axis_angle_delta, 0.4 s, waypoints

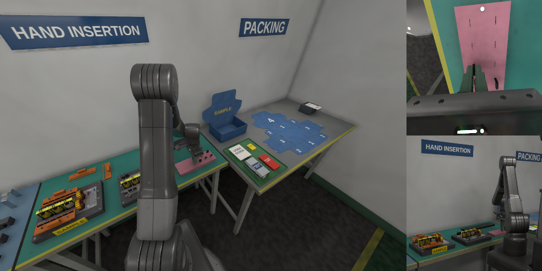R 421 -303 52, 0 1 -100, 100 -1 0, 4. Base. Camera -95 -47 701, 67 -41 -62, -52 -85 0

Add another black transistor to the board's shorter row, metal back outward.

position: 1.2 3.8 4.0; rotation: -0.62 -0.70 -0.35 0.2; gripper: 0.0
base: 0.0 0.0 0.0
